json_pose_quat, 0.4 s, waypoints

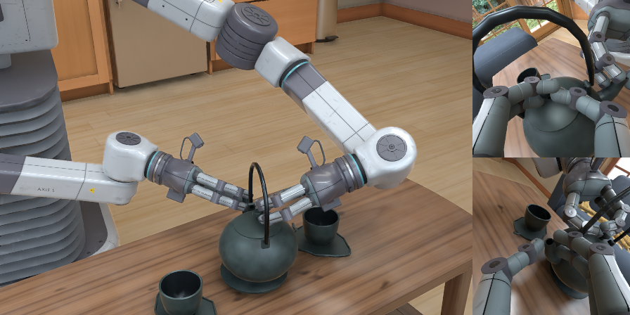R 538 421 545, 62 75 -24, 73 -45 51, 12, tips 0 -18 146, 12 11 147, -12 13 147. L 625 409 574, -19 -92 -35, -85 33 -41, 0, tips 0 8 129, 12 1 128, -12 -16 131. Camera 1283 122 1055, -82 32 -47, 37 93 -2
{"right": {"position": [0.538, 0.421, 0.545], "rotation": [0.097, -0.594, -0.518, -0.608], "gripper": 0.012, "thumb": [0.000, -0.018, 0.146], "index": [0.012, 0.011, 0.147], "middle": [-0.012, 0.013, 0.147]}, "left": {"position": [0.625, 0.409, 0.574], "rotation": [0.351, 0.360, -0.737, 0.451], "gripper": 0.000, "thumb": [0.000, 0.008, 0.129], "index": [0.012, 0.001, 0.128], "middle": [-0.012, -0.016, 0.131]}}

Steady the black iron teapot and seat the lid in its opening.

{"right": {"rotation": [0.098, -0.594, -0.518, -0.608], "gripper": 0.000, "thumb": [0.000, -0.013, 0.144], "index": [0.012, 0.008, 0.146], "middle": [-0.012, 0.009, 0.146]}, "left": {"position": [0.625, 0.408, 0.569], "rotation": [0.353, 0.360, -0.737, 0.451], "gripper": 0.001, "thumb": [0.000, 0.010, 0.129], "index": [0.012, -0.001, 0.128], "middle": [-0.012, -0.018, 0.132]}}
